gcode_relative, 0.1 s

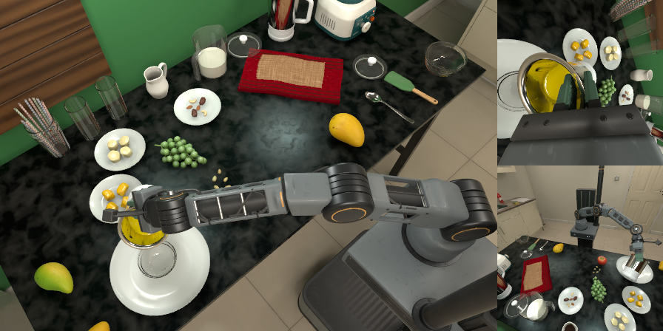R 565 548 197, 69 25 -68, 71 -35 61, 16. Camera 88 589 1056, 39 -32 -86, -64 -77 -1

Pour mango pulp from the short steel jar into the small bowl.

G91 G1 X-0.9 Y0.5 Z-1.4 A0.2 B-0.3 C0.1 S0.3
